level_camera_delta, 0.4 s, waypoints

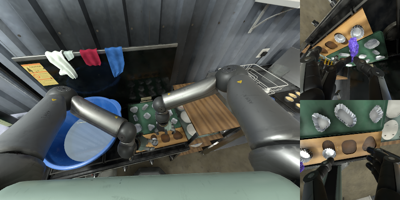R 104 682 278, 17 98 3, 96 -17 20, 84, tips 0 -52 146, 23 50 147, 0 51 147, -23 50 147. L -38 644 216, 23 86 45, -88 -1 47, 0, tips 0 16 145, 23 -77 145, 0 0 147, -23 -77 145. Base. Head -2 50. Camera 1516, 0 77 64, 100 0 0

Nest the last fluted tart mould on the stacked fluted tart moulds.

R513534506500500500499t500500500i500500500m500500500r500500500 L490501499t500487495i500500500m500521488r500501500 B500500500
